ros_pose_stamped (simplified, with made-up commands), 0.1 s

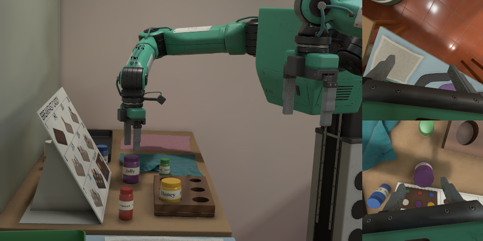R 532 -235 123, -1 0 -100, 0 100 0, 72. L 448 515 356, 0 0 -100, 0 100 0, 110. Base. Camera 1140 1409 547, -42 -89 -19, -91 42 4
right_pose: {position: {x: 0.5319, y: -0.2345, z: 0.1229}, orientation: {x: 0.000, y: -1.000, z: 0.001, w: 0.004}}
right_gripper: {position: 0.0721}
left_pose: {position: {x: 0.4477, y: 0.5147, z: 0.3562}, orientation: {x: 0.000, y: -1.000, z: 0.000, w: 0.001}}
left_gripper: {position: 0.1100}
base: {forward: 0.0000, left: 0.0000, turn_left: 0.000}

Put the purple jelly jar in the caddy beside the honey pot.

right_pose: {position: {x: 0.5333, y: -0.2337, z: 0.1153}, orientation: {x: 0.000, y: -1.000, z: 0.000, w: 0.003}}
left_pose: {position: {x: 0.4474, y: 0.5145, z: 0.3565}, orientation: {x: 0.000, y: -1.000, z: 0.000, w: 0.000}}
base: {forward: -0.0001, left: 0.0000, turn_left: 0.001}
